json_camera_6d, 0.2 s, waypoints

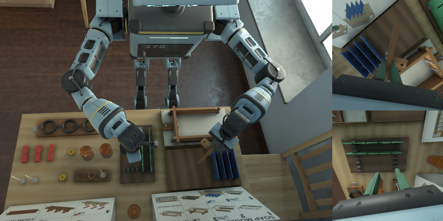R -140 185 991, -11 45 89, 28 87 -41, 42. L 211 161 1049, -25 57 78, -70 -67 26, 12. Base. Camera 1914, 11 -45 -88
{"right": {"position": [-0.140, 0.185, 0.991], "rotation": [0.954, -0.204, 0.219, 0.279, 0.869, -0.407], "gripper": 0.042}, "left": {"position": [0.211, 0.161, 1.049], "rotation": [-0.673, 0.479, -0.564, -0.696, -0.668, 0.263], "gripper": 0.012}, "base": [0.000, 0.000, 0.000]}

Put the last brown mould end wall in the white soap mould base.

{"right": {"position": [-0.140, 0.185, 0.990], "rotation": [0.954, -0.204, 0.219, 0.279, 0.869, -0.408], "gripper": 0.042}, "left": {"position": [0.215, 0.150, 1.055], "rotation": [-0.772, 0.366, -0.519, -0.573, -0.754, 0.322], "gripper": 0.000}, "base": [0.000, 0.000, 0.000]}
